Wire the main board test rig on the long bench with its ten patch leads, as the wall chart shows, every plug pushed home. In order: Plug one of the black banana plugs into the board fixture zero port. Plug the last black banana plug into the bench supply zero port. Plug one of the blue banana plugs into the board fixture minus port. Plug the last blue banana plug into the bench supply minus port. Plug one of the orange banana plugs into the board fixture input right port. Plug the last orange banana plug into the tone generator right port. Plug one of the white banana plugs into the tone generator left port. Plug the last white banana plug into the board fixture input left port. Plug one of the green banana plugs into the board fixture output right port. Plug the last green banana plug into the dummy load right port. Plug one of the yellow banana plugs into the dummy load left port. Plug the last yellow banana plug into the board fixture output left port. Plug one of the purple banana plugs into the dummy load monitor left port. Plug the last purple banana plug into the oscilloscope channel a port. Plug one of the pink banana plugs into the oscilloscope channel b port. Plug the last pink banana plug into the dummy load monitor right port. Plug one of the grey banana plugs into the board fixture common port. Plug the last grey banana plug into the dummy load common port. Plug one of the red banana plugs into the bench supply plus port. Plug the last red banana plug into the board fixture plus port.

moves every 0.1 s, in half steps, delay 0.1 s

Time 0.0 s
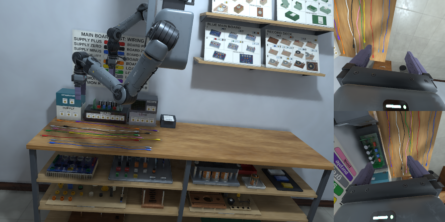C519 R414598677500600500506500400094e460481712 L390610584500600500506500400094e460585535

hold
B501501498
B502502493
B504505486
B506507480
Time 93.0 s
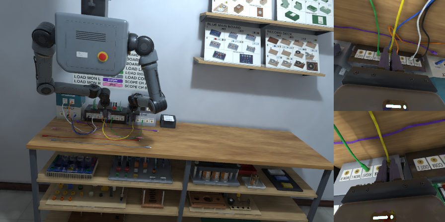C519 R456680688498591542400500494010e500610589 L408670669497591542400500494010e332604604

R501500496
hold
hold
R500500497500500500510
hold
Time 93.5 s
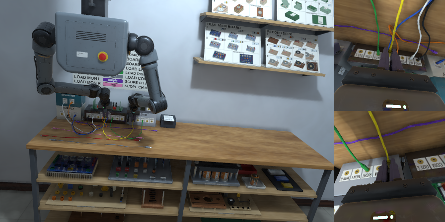C519 R456680688497591542400500494010e500610588 L408670670497591542400500494010e332604604

hold
hold
hold
hold
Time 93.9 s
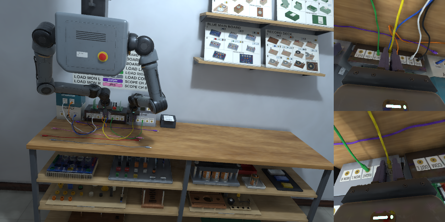C519 R456680688497591542400500494020e500610588 L408670669497591542400500494010e332604604

R502492491
R503476477
R509464459 L506502499
R521454443e535488448 L516502502
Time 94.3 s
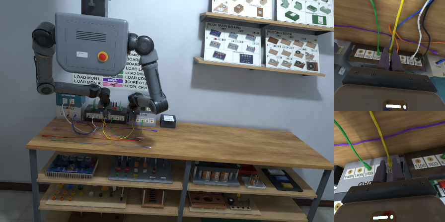C519 R456676685497591542400500494020e501609585 L408670669497591542400500494010e332604604

R540452435e538484434 L532504504
R559456437 L550506508
R569462437 L558506509
R572462436 L560506511
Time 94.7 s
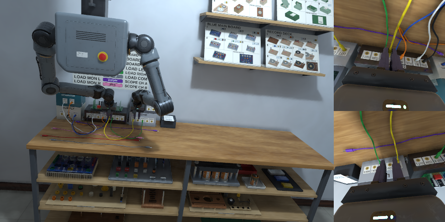C519 R466666671497591542400500494020e509606571 L416671671497591542400500494010e338604607

R569462437 L558508509
R569462437 L558508509
R564464443 L553512516
R556468450 L547522524
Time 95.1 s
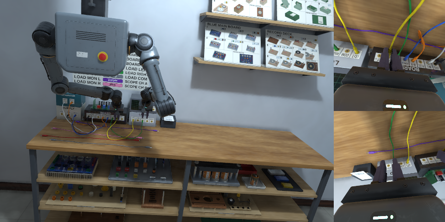C519 R481657656497590543400500494020e510601552 L429673673497591542400500494010e350603611

R538478466e513478470 L530526533
R518492486 L512528534
L501522526
L499510512
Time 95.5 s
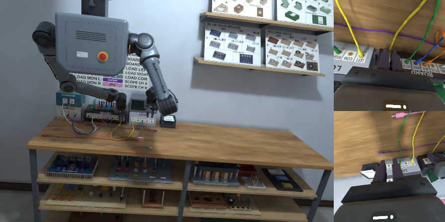C519 R488653650497591542400500494020e512596545 L435679680497591542400500494010e361600615

L499502502
hold
hold
L498500509
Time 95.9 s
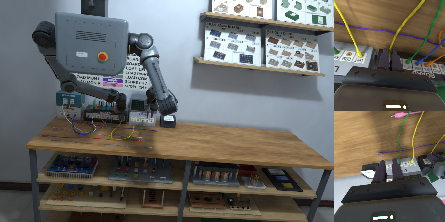C519 R488653650497591542400500494020e512596545 L435679680497591542400500494010e362600616

L499500517
L500498520
L501498516
L499498514
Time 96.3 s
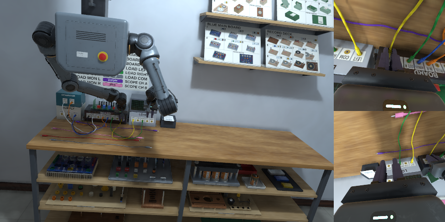C519 R488653650497591542400500494020e512597545 L435679684498591542400500494010e363599617

L499498514
hold
L499498512
hold
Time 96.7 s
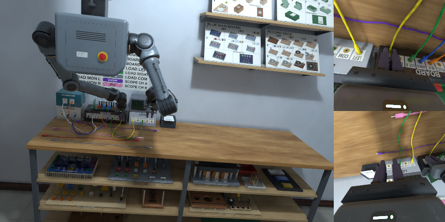C519 R488654650497591542400500494020e512597545 L435679685497591541400500494010e364598617

hold
L498496516503500500500
L498494526506500499500
R500498503 L497492533
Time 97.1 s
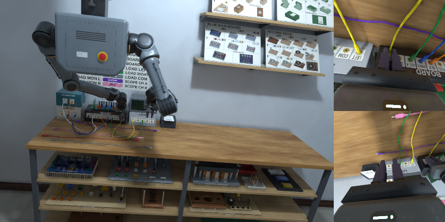C519 R488654650497591542400500494020e512597545 L435679686498591541400500494010e364598618

L496492538507498500500
L497494523506498499500
L499496514
L499498504503500500500
